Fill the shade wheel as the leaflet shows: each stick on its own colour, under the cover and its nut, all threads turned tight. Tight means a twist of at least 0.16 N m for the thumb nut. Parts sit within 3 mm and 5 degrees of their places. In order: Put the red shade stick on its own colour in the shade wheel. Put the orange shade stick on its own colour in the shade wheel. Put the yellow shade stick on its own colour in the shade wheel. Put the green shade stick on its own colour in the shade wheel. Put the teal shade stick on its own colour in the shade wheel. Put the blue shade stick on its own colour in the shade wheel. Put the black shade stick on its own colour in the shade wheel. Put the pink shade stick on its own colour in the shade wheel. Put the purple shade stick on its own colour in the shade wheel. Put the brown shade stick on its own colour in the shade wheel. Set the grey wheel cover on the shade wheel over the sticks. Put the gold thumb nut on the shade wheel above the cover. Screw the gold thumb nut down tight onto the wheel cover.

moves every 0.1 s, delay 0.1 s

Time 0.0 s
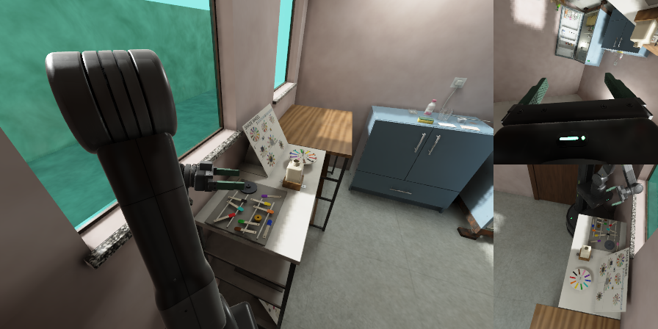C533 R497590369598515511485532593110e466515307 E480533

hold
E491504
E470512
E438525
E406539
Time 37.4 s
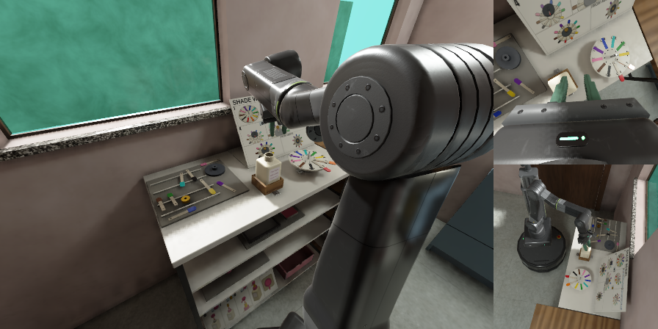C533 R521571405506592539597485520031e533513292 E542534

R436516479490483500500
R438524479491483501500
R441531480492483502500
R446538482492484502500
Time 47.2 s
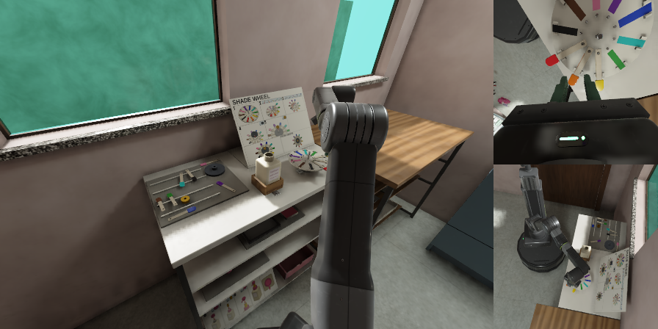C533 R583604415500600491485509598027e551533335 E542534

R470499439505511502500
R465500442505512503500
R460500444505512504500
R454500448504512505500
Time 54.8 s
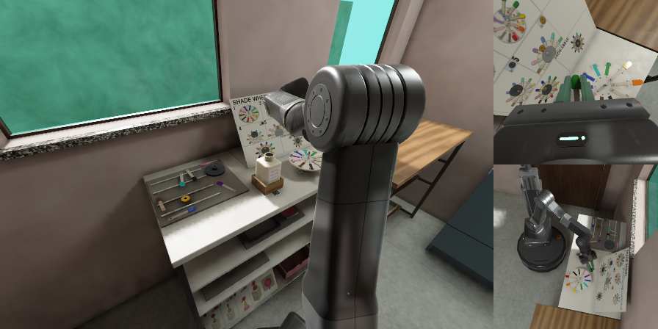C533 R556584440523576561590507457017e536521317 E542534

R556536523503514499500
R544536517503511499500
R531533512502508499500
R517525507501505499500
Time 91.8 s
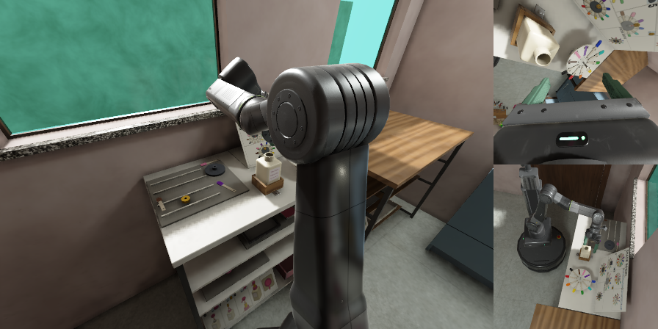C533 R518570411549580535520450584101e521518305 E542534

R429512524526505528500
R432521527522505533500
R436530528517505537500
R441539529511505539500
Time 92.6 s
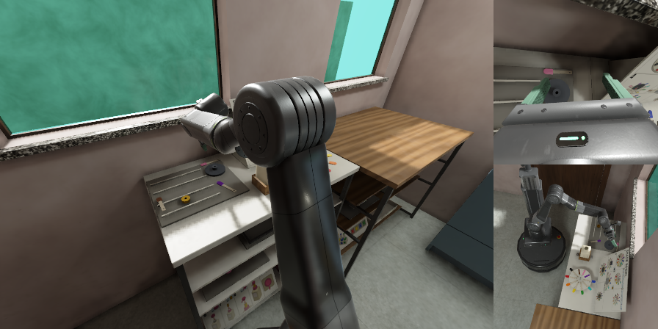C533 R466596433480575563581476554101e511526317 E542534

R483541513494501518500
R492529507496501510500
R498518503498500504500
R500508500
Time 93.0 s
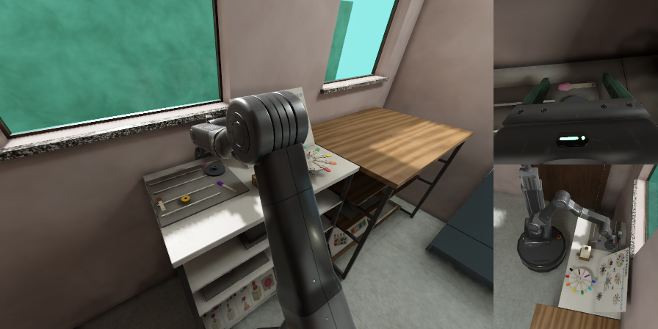C533 R458611438464573558584499554101e508531325 E542534

R501503500500500501500
hold
hold
hold
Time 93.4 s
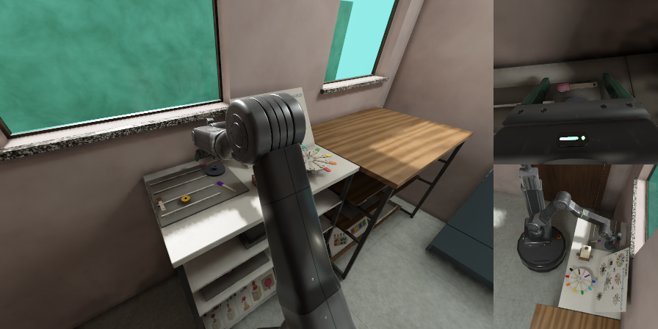C533 R458613439463573558584500554101e508531325 E542534

hold
R501503499
R501507499
R500510499500499500500
R500512499
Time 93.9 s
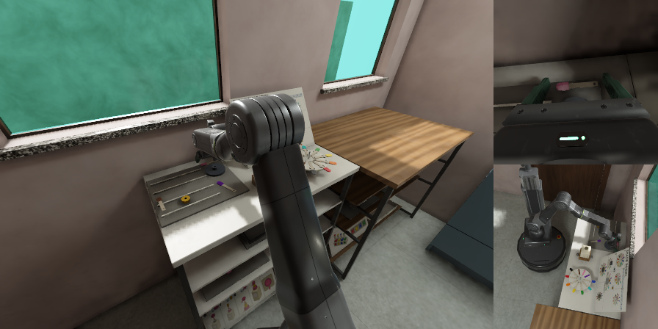C533 R458616438463573557584500554101e508532326 E542534

R501510500
R501505500
R501501499
hold
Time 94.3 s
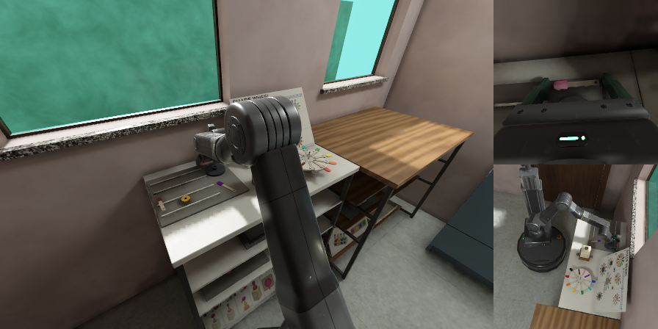C533 R459619438463573557584500555101e507533327 E542534

hold
R500499500500500500460
R500499500500500500460
R500499499500500500460
R500499499500500500460
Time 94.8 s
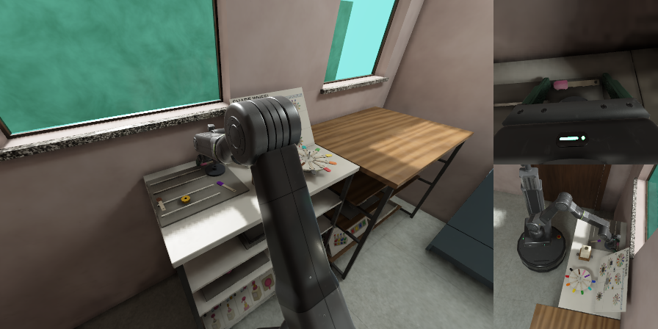C533 R459619439463573557584500555091e507533327 E542534

R501499499500500500490
R501499500500500500490
R501499500500500500490
hold
R500499499
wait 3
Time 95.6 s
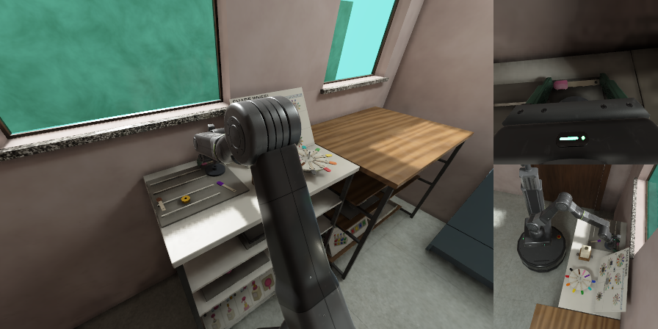C533 R458619438463573557584500555091e507533327 E542534

R501493499
R502484498
R505471495
R510460490500501500500
R520451482500502500500
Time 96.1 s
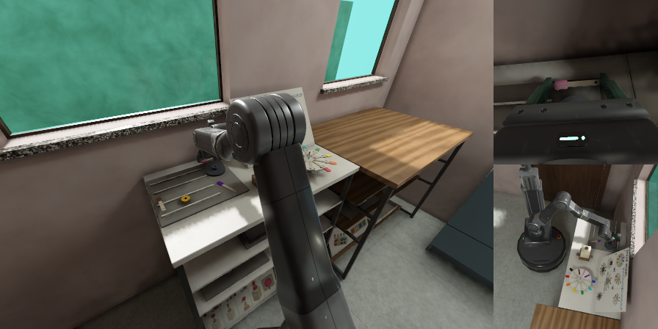C533 R460610437463573557584500554091e511528322 E542534

R531447476500504500500
R542450474500505500500
R550457476500505500500
R558465482500505500500
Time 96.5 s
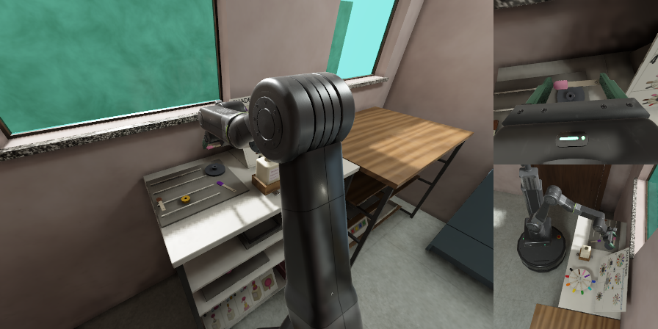C533 R475589427466573560587500549091e523518306 E542534

R564473488499505499500
R569480493499505499500
R571486496500506500500
R572492498500506500500
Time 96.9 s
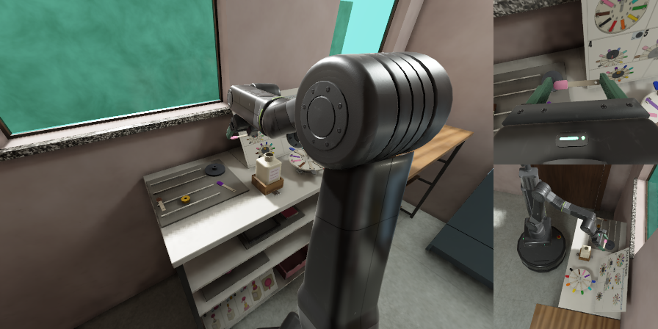C533 R503577423471573562590500543091e533514296 E542534

R572498501500506499500
R571508503500507499500
R567518505500508500500
R556534507500507500500
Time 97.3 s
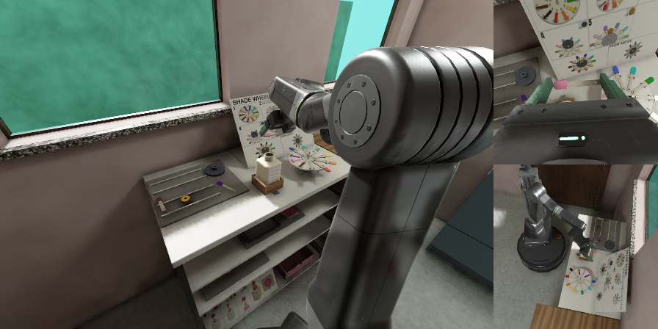C533 R533579424477573564594500534091e539514297 E542534

R542547507500506499500
R525549505500505499500
R512542502
R505529500
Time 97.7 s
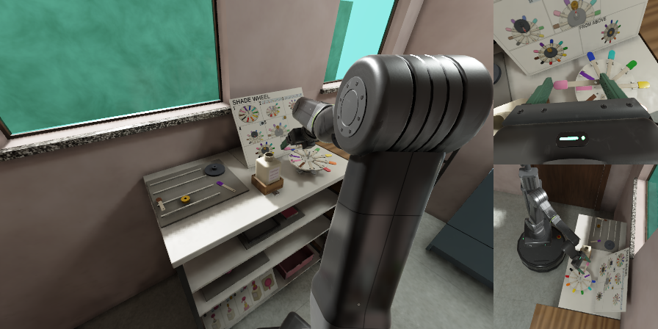C533 R549600427482573566596500527091e541517306 E542534

R502518499500501500500
R500508499
hold
hold
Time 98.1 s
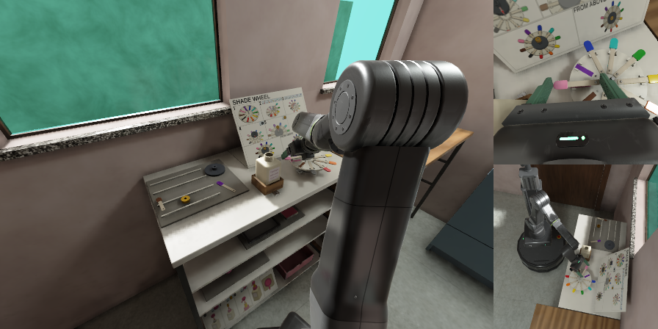C533 R549605427483573566597500526091e541518308 E542534

hold
R500502499
R500505499
R500506499
R500505499
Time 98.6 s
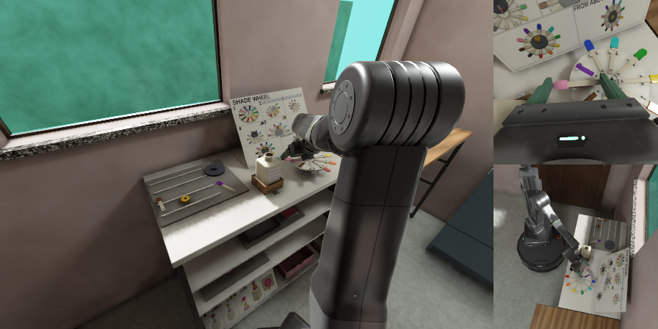C533 R549606427483573566597500526091e541518309 E542534

R500504499
R500503499500500500510
R500502499500500500505
hold
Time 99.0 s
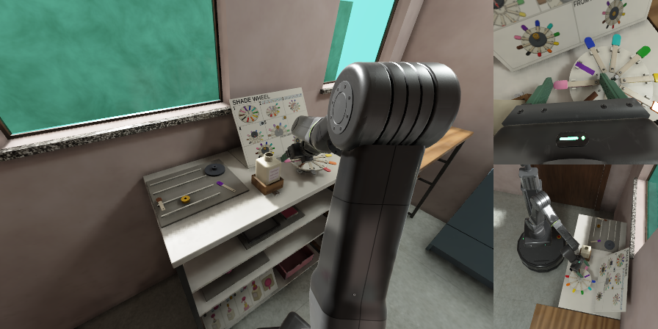C533 R549608427483573566597500526092e541518310 E542534

hold
hold
hold
hold
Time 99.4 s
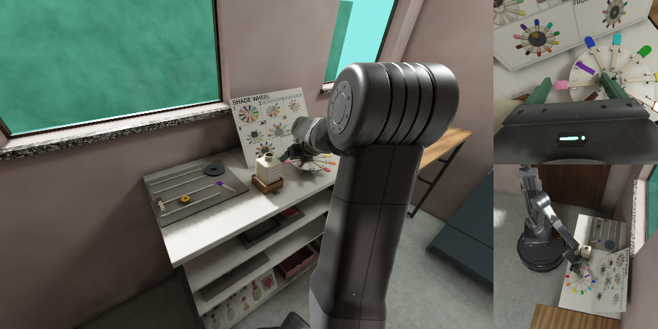C533 R549609427483573566597500526096e541518310 E542534

hold
R501494499
R500488499
R497477500500499500500
R493468501500498500460
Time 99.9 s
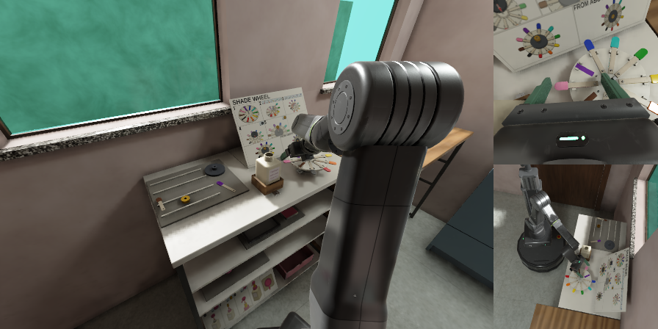C533 R549603427482573566596500526096e541517308 E542534

R484461505500496500460
R473459508500494500460
R462462508500492500500
R455469504500491500500
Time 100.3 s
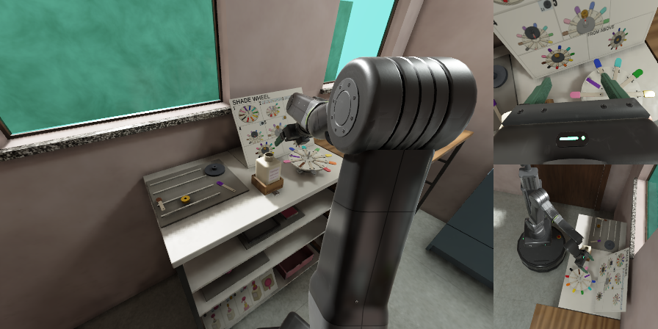C533 R537587430477574564594500534096e539516304 E542534

R450479497500489501500
R448486490501489501460
R448493483501489500474
R448499478500489500500
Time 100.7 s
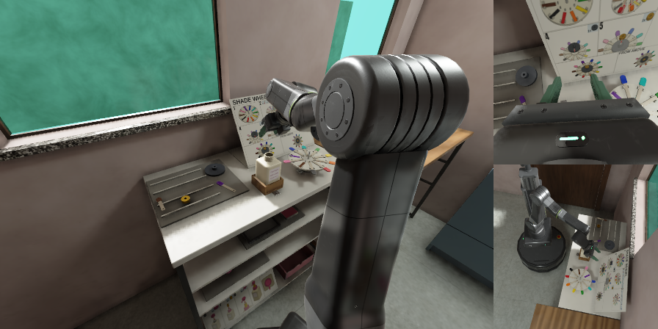C533 R515580427467573560587499549056e535515301 E542534

R450504476500489501500
R451508475500489501500
R453512473500489501500
R455517472500489500500
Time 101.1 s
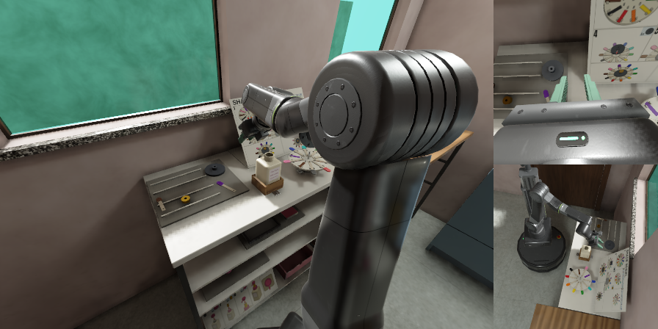C533 R493584416458573554578500562031e532514296 E542534

R459523471500488500500
R463529472500487501500
R472536476500488501500
R480541481500489500500
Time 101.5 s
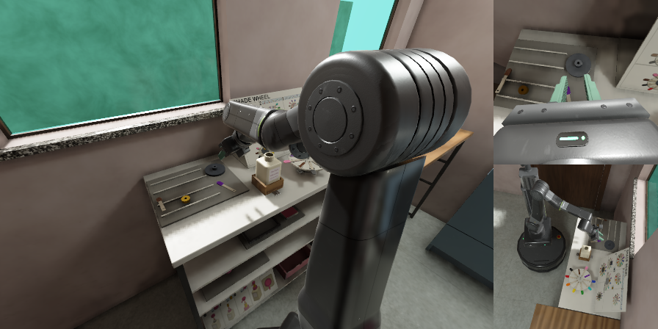C533 R477597405449573545566500575031e529515296 E542534

R488539487500492500500
R495532492499495500500
R499522496
R500513499
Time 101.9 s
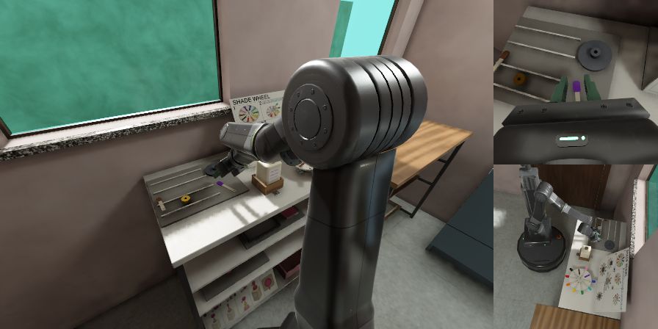C533 R474611401445573540559500580031e526516301 E542534

R501506499
hold
hold
hold
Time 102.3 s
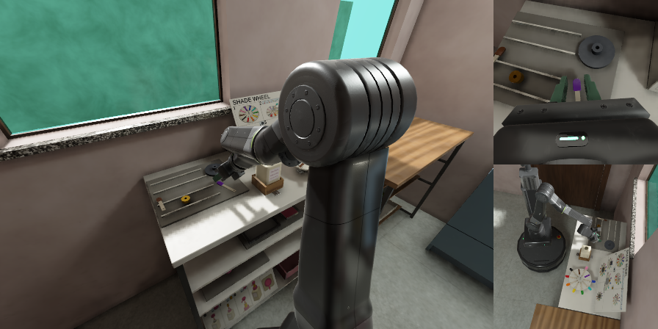C533 R474613401445573540559500580031e526517302 E542534

R500503500
R500507500
R501511499
R501512499
R501510499
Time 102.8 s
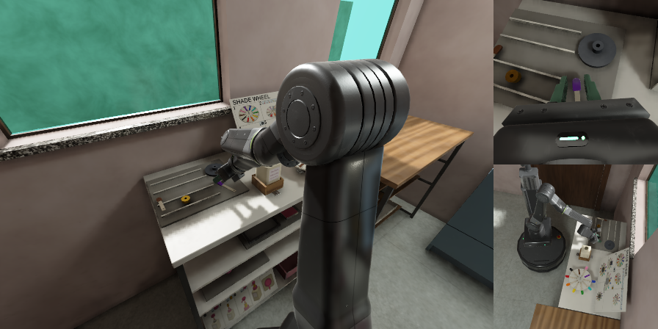C533 R474617401445573540559500580031e525518305 E542534

R500506500
hold
hold
R501499499501500500469
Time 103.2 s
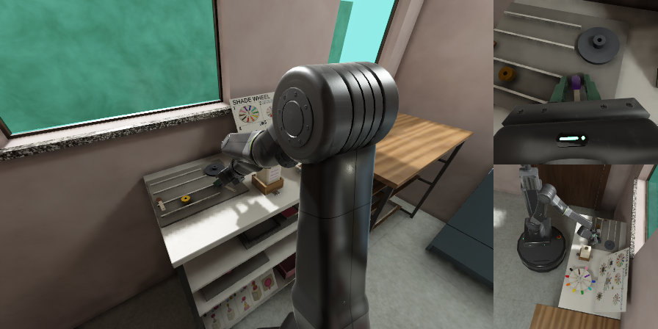C533 R474619401445573540559500580031e524518306 E542534

hold
hold
hold
hold
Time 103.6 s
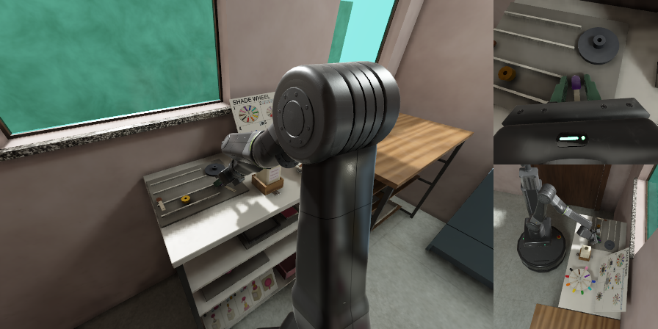C533 R474619401445573541559499580019e524518305 E542534

hold
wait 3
R500494499
R501487499
R502477500
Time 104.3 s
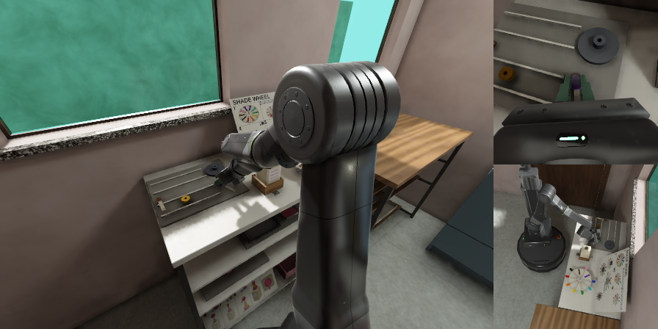C533 R474617401445573541559499580016e525517304 E542534

R504468502
R508459504500499500500
R512453506500498501500
R517451508500498501500
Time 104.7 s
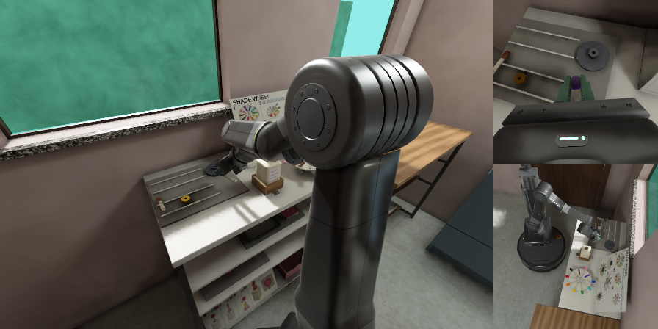C533 R477600402445573540558500581016e529515297 E542534

R520453510500497500500
R524455512500497500500
R529459515500497500500
R534465518500496500500
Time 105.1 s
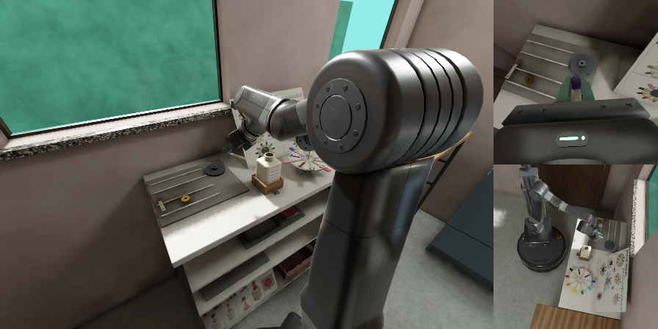C533 R486582407443573538555500583016e533514296 E542534

R539473520500495500500
R543482522500495500500
R545490522500496500500
R545500523500496500500
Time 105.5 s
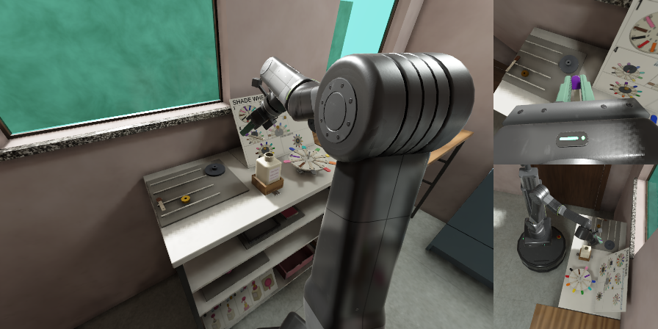C533 R503572416441573534549500587016e537517305 E542534

R545507523501495500500
R544514522501495500500
R542521521500496500500
R538528519500496500500
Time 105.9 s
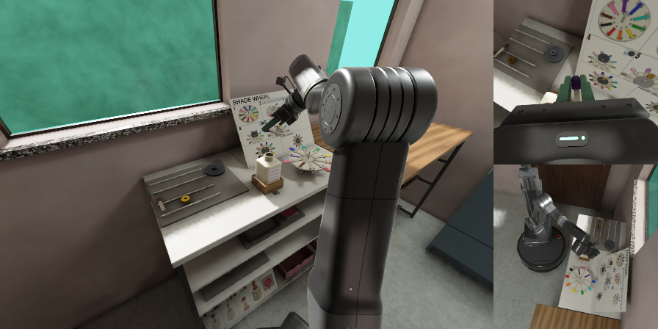C533 R522576426439573529543500590016e543522319 E542534

R534533517500496500500
R530537515501497500500
R525538512501497500500
R518535508500498500500
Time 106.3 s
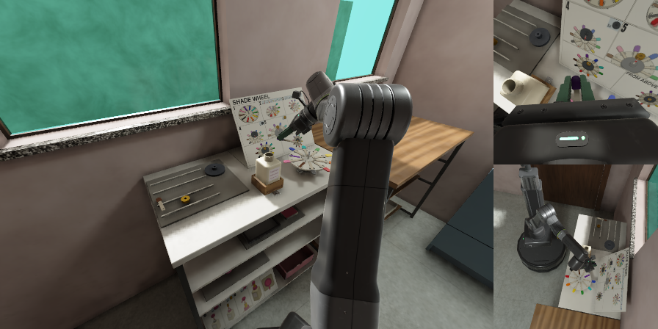C533 R536592434437573526538500593016e549530331 E542534

R511530504
R506521501
R502512500
hold
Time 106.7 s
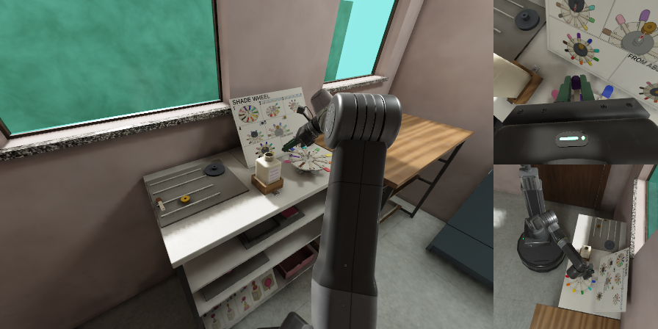C533 R541603436436573525536500593016e551533336 E542534

R500501499
hold
hold
R501501502
R502503505
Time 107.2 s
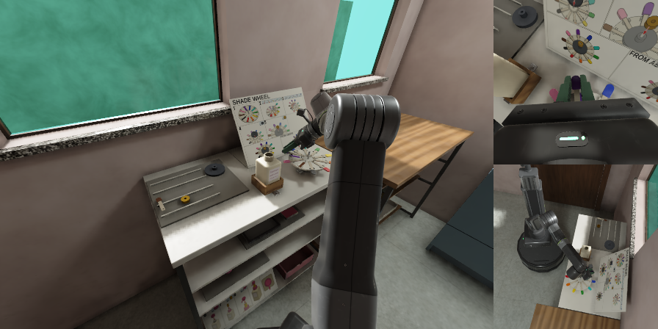C533 R541604436436573525536500593016e551534336 E542534

R503504505
R502503502
R501503500
R500504499
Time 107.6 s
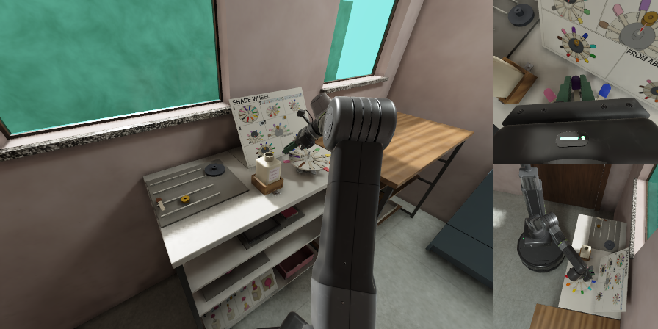C533 R542607438436573525536500593016e552535338 E542534

R500504499
R500503499500499500514
R500501499
hold
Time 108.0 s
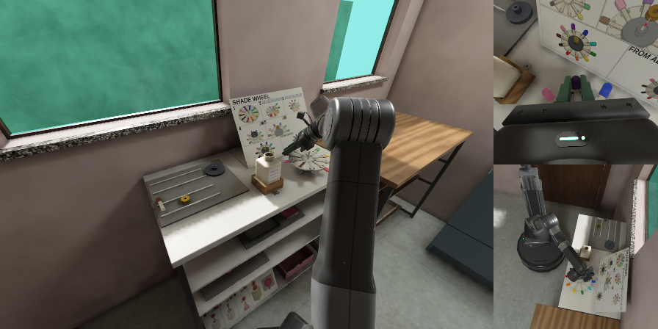C533 R542608438436573524536500593016e552536339 E542534

hold
hold
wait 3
R499492499
R496485499500501499500
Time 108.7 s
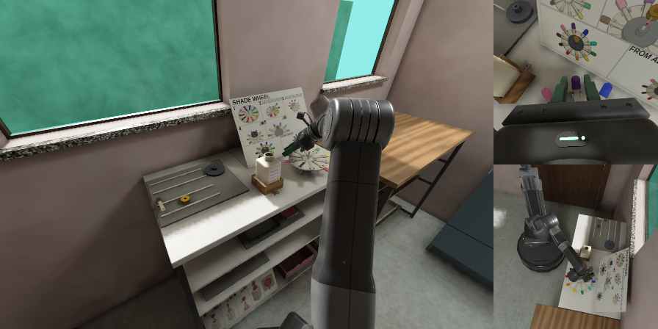C533 R542608438436573524536500593030e552536339 E542534

R485476498498502498500
R471472498495502496500
R454472496492504493500
R441477493489506491500
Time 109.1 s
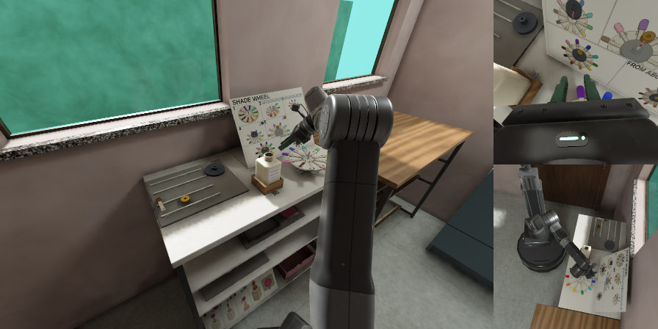C533 R533598438441577522538503592030e544532335 E542534

R434482488489506491500
R434488483489507491500
R434493477489507490500
R434496473490507490500
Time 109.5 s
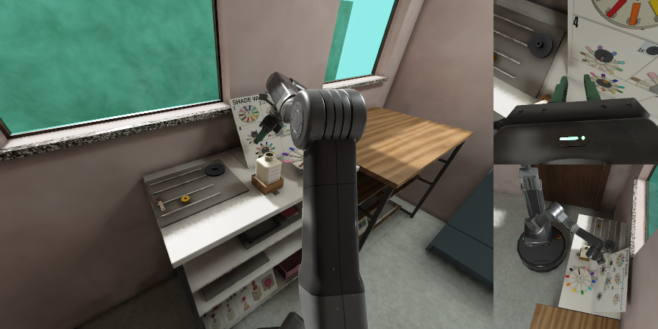C533 R504592432454588514549512586030e529530331 E542534

R436500470490507490500
R437503468490507490500
R438506466491507489500
R440508464491507489500
